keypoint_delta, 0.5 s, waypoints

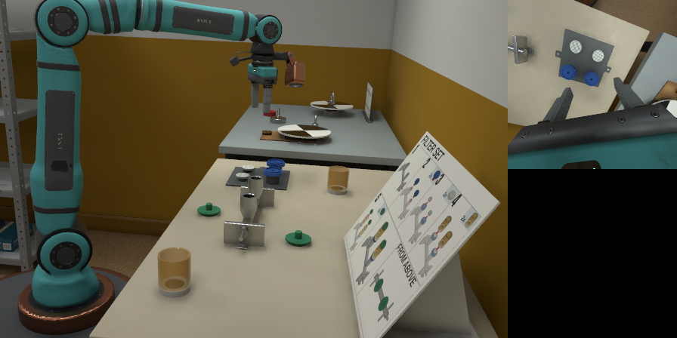R 31 273 1505, 0 100 0, -39 0 92, 76. Camera 1273, 1 30 95, 100 -4 0

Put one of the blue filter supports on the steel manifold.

R556629506501500501501501501
